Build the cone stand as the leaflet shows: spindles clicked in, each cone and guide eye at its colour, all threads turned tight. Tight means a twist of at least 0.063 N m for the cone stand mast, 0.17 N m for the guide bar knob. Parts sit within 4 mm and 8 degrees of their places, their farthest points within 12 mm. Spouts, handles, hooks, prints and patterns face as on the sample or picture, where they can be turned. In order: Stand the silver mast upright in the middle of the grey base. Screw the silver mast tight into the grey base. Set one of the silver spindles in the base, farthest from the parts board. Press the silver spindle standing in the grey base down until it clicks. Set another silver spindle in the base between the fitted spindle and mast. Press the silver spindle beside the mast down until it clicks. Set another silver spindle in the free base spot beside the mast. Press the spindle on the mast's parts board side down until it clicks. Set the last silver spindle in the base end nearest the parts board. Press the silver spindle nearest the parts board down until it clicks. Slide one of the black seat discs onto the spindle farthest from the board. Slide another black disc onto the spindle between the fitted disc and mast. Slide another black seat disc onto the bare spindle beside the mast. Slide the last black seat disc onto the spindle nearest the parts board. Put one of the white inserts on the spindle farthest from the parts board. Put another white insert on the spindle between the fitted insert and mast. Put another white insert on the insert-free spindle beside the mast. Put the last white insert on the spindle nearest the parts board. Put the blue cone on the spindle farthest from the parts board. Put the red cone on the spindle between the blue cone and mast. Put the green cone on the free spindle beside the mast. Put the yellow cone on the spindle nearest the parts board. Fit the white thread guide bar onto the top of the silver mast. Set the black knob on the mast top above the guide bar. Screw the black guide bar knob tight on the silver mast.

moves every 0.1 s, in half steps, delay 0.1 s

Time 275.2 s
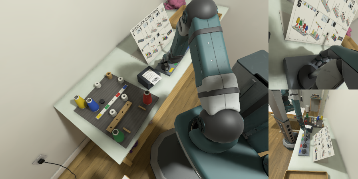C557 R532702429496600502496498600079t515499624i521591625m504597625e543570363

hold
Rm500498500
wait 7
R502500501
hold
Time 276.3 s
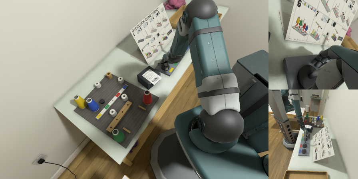C557 R532702429496600502496498600075t515501624i521591625m504592625e543570363

hold
hold
R500480500
R500458500
R501434498
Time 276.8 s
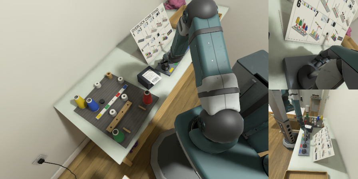C557 R532700429496600502496498600075t515501624i521591625m504592625e543569362

R499418497t500506500i500494500m500494500
R498412499t500502500i500499500m500499500
R495416497500498500500t500503500i500498500m500499500
R486428488501494498500t500505500i500495500m500495500
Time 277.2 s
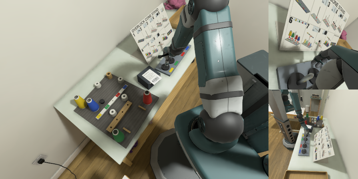C557 R532684429496600502496498600068t515505624i521588625m504589625e544556354

R473442479499490497500i500495500m500495500
R453460463499484494500t500505500i500495500m500495500
R437472450502476494500t500505500i500495500m500495500
R425486439503472492500m500495500
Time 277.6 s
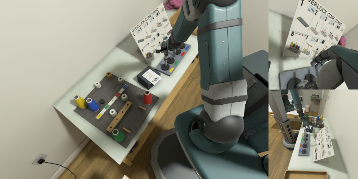C557 R526671424498600502488498599060t515509624i521584625m504585625e542547345

R417498434501468491500i500498500m500499500
R414508431501466491500t500502500i500499500m500499500
R414514431503466492500i500499500
R414516431503466492500t500502500i500498500
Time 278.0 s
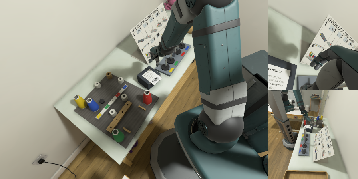C557 R512670412503600504468497595053t515513624i521580625m504581625e535543338

R414516431503466492500t500502500
R415514433503466492500t499500500i500501500m500499500
R417516434503466492500t500499500i500501500
R417516434505464493500t500499500
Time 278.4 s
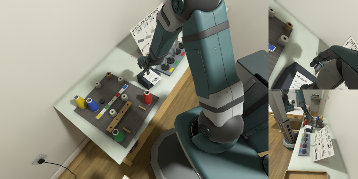C557 R493673396508599509442498581050t515514624i521579625m504581625e526542335

R418516432505464493500
R420518433505466493500
R421524434503466495500
R423534435505466496500
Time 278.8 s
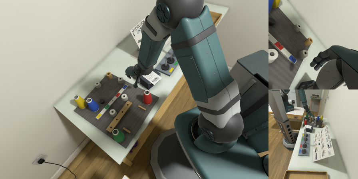C557 R478676384511598514424499565051t515514624i521580625m504580625e517544331

R428544439505468496500
R441554448504474498500
R458556462503482499500
R474550478501490498500
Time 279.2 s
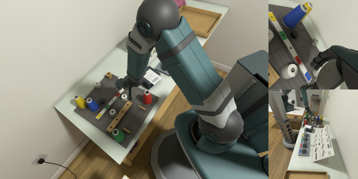C557 R462686370510597521410500544051t515514624i521580625m504580625e505551330

R488540489
R493522495
R498508496
hold
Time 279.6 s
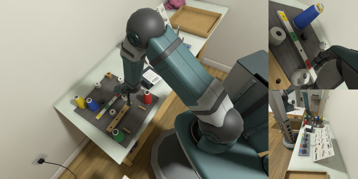C557 R458694368510597522408501539051t515514624i521580625m504580625e499557332

R501500498500500500500
R500500500
R500506500
R500516500
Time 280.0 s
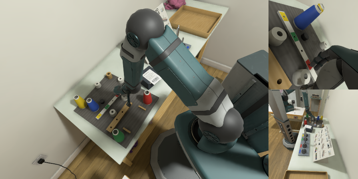C557 R458695367510597522408501539051t515514624i521580625m504580625e499558332

R499524502
R499526502
R500524500
R501518498
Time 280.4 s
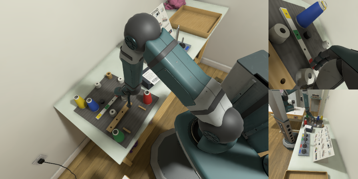C557 R458699368510597522408501539051t515514624i521580625m504580625e497562334

hold
R500502500
Rt500505500i500495500m500495500
hold
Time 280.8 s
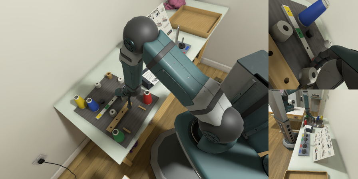C557 R458702367510597522408501539051t515514624i521580625m504580625e496564335

Rt500505500i500495500m500495500
Rt500504500i500495500m500495500
Rt500504500i500495500m500495500
Rt500504500i500495500m500495500
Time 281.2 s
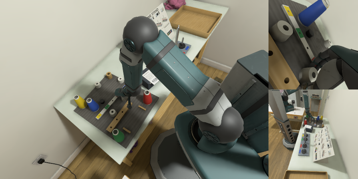C557 R458702367510597522408501539040t515519624i521574625m504574625e496564335

Rt500504500i500495500m500495500
Rt500499500i500499500m500495500
Rt500501500i500499500m499500500
Rt500506499i500497499
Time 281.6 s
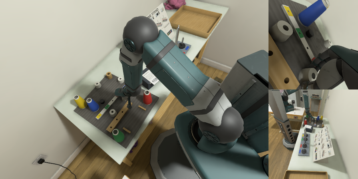C557 R458702367510597522408501539033t515520625i521570626m504568625e496564335

Rt500508499i500496499m500500499
Rm500498499
Rt501506499i500495499
hold
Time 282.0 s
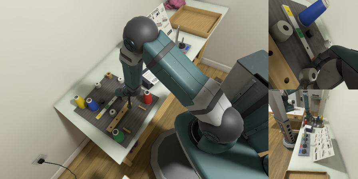C557 R458702367510597522408501539033t515522624i521570625m504569625e496564335

hold
R500484500
R501464503
R501448513502502501500
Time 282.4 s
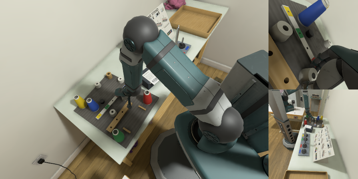C557 R458701367510597522408501539032t515522624i521570625m504569625e496563335

R503440524500504500500
R502436543500508500500
R504438561500510500500
R505446574500512500500
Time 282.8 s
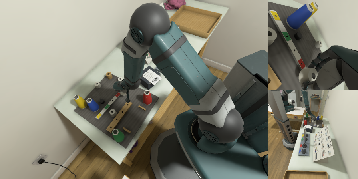C557 R459688373510597522409500542032t515522624i521569625m504569625e503553332

R509454583500514500500
R510462589500514500500
R508468591500514500500
R508470588500512500500
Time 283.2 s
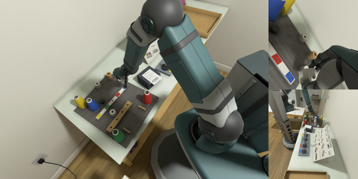C557 R460678390513597521414500551032t515522624i521569625m504569625e510550334

R507472585500510500500
R508476573500510500500
R508482559500508500500
R505490535
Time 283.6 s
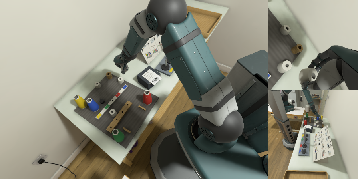C557 R461672407515597519419501558032t515522624i521569625m504569625e513552338

R502496511
hold
hold
B499500499
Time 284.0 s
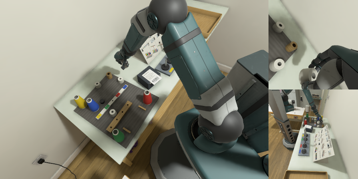C557 R462671412515597519420501560032t515522624i521569625m504569625e513553340

B494500490
B485500475
R505500503 B475501458
B468502444
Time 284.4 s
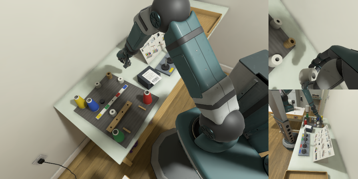C557 R468671416516597519422501562032t515522624i521569625m504569625e517553342

B463502437
B461502436
R501498498 B463502439
B469502447
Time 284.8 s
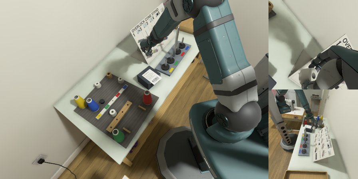C557 R507671436519597515434501575032t515522624i521569625m504569625e542553355

R498500499 B477501461
B487501479
R496500499
R496500499
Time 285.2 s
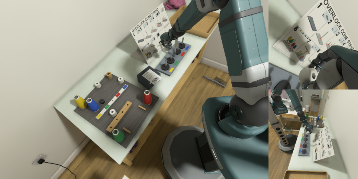C557 R535671445520597513444501583032t515522624i521569625m504569625e559553360

hold
hold
hold
hold
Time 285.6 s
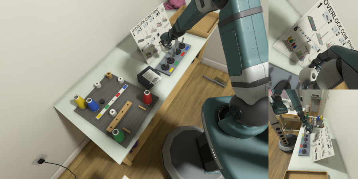C557 R535671445520597513444501583032t515522624i521569625m504569625e559553360

hold
R495498517
R490494537
R485492556
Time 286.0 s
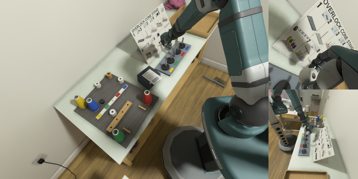C557 R534670446520597513444501583032t515522624i521569625m504569625e559553361

R485488573500502500500
R489484586500504500500
R496482592502504501500
R509480589502506501500
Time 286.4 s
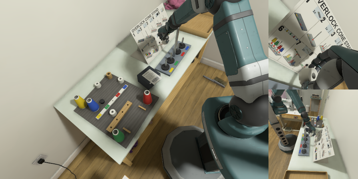C557 R532668462521597512445501584032t515522624i521569625m504569625e558561367

R524478581501508502500
R541480565501510502500
R557482550502512501500
R574486534500512500500
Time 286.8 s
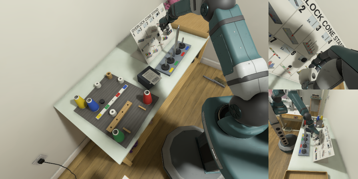C557 R536664479520597511450501587032t515522624i521569625m504569625e560571373

R586492521500514500500
R593502508502516501500
R594510498502516501500
R583522491500512500500
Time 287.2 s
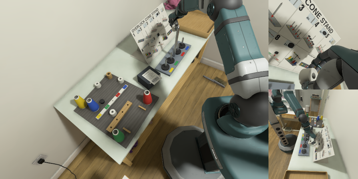C557 R554662484521597509460500592032t515522624i521569625m504569625e567572375

R565532488500510500500
R544542491500506500500
R526546495500504500500
R511544497
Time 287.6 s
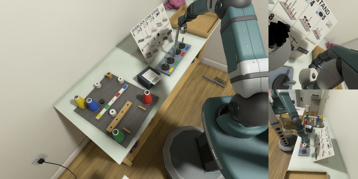C557 R568669482521597507467500594032t515522624i521569625m504569625e573573376

R504538499
R502520501
hold
hold
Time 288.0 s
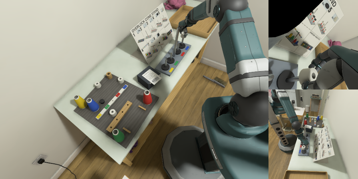C557 R569677482521597507468500595032t515522624i521569625m504569625e574577378

hold
hold
R498500499
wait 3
R499506498
R499512498
R499516498
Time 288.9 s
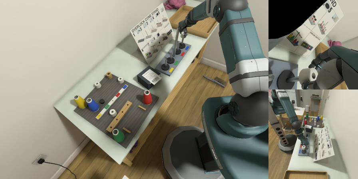C557 R569677482521597507468500595032t515522624i521569625m504569625e574577378

R500518500
R500528500
R500536500
R500542500t501506499i499495499m501499500
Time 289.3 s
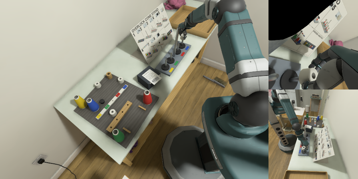C557 R569682482521597507468500595032t515522624i521569625m504569625e574580379

R501548498
R500548500
R498544499t501505499i500496499m500499500
R498538499
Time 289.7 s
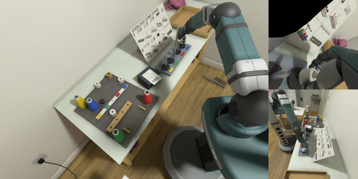C557 R569691482521597507468500595032t515522624i521569625m504569625e574587381

R500528500t501504499i500497499
R501514498t500502500i500499500m500499500
Rt500499500i500501500m500501500
Rt500497500i500503500m500504500
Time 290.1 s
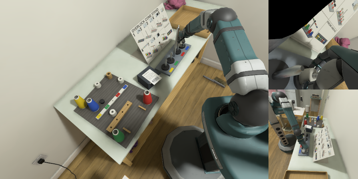C557 R569698482521597507468500595033t515521624i521570625m504569625e574591382

Rt500495500i500505500m500506500
Rt500492500i500510500m500510500
Rt500495500i500508500
Ri500505500
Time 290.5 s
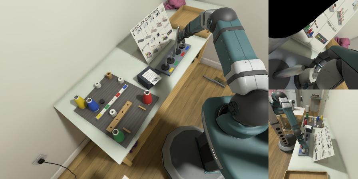C557 R569698481521597507468500595044t515516624i521575625m504575625e573591382

Ri500501500m500501500
hold
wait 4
R500480500
R500458500
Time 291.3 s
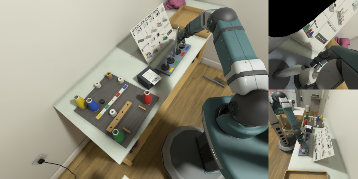C557 R569698481521597507468500595051t515514624i521580625m504580625e574591382

R500432500
R500414500
R499400502
R496398499
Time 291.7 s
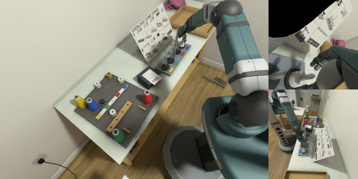C557 R569684482521597508468500595051t515514624i521580625m504580625e574581379

R486400496498498499500
R474408495
R454418494499496502500
R437430489499494504500
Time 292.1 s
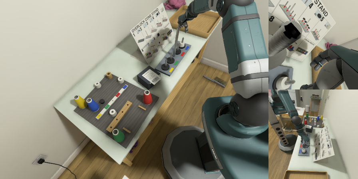C557 R566663481521597507466500594051t515514624i521580625m504580625e573569374

R419442485499492504500
R408454482499490504500
R401466476497490503500
R398474473497490505500
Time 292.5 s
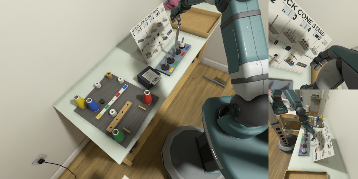C557 R550650478518598508461500592051t515514624i521580625m504580625e567561369

R397482468498490506500
R398488464499490504500
R399492459499488504500
R400496457498490506500
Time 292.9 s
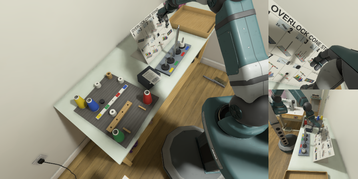C557 R528645471514599508454500589051t515514624i521580625m504580625e559558365

R401498453497490505500
R402500449497490503500
R405502446497490503500
R406502440497490503500
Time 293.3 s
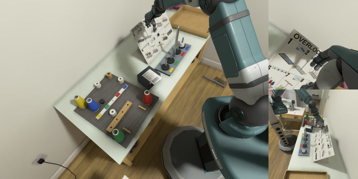C557 R507645461510599507447499585051t515514624i521580625m504580625e551556361

R409504436497490505500
R412506433497490503500
R415512430497488503500
R417516430497488503500
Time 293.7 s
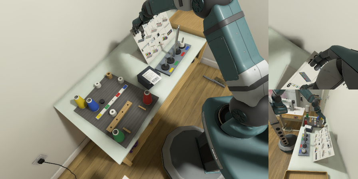C557 R488646448507600506440500580051t515514624i521580625m504580625e544555355

R422520427497490503500
R425524424497490505500
R427532423497490503500
R431540424497490503500
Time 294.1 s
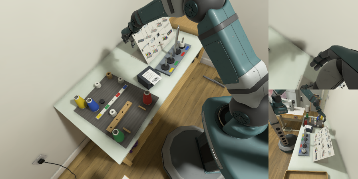C557 R471650432504600504434500575051t515514624i521580625m504580625e537554350

R437550425497490503500
R445558427495490503500
R452570433498492501500
R458580441498492501500
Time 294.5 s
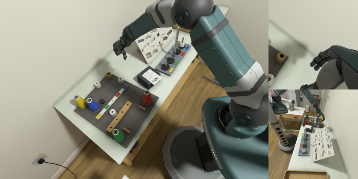C557 R458661417502600502428500570051t515514624i521580625m504580625e530557347

R467588452498494501500
R477592463498496501500
R486588476
R491578487499498502500
